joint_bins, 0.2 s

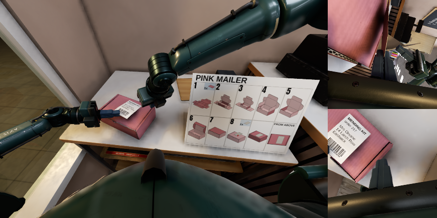R joints 124 13 -119 113 88 -51 75, 432 23 151, 39 19 -90, 43 -90 0, 0. L joints 32 68 -50 104 -28 47 -3, 432 179 107, 20 -96 -20, 6 -19 98, 0. Torso joints 338. Base. Head -4 47. Camera 109 -5 466, 68 -4 -73, -6 -100 0

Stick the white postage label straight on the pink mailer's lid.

128 128 128 128 128 128 128 0 127 127 128 127 128 128 126 0 128 128 128 128 128 128
